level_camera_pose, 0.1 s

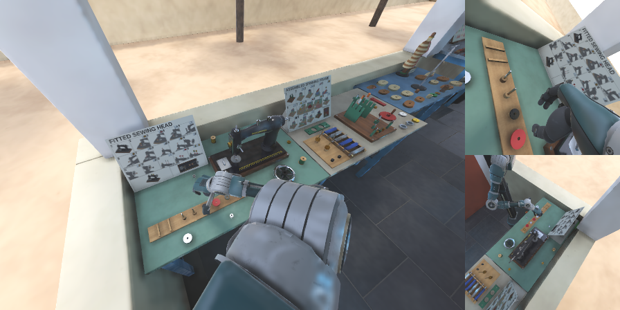R -127 697 344, 5 99 14, -92 -1 40, 40, tips 15 19 124, 24 75 125, 6 74 125, -10 40 66, -21 39 60. Base. Head -57 50. Camera 797, 0 77 64, 100 0 0
R468674336505599514408499540040t500500500i500500500m500500500r500500500l500500500 B500500500 E500500

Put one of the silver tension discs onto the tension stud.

R466682330501600502405501532040
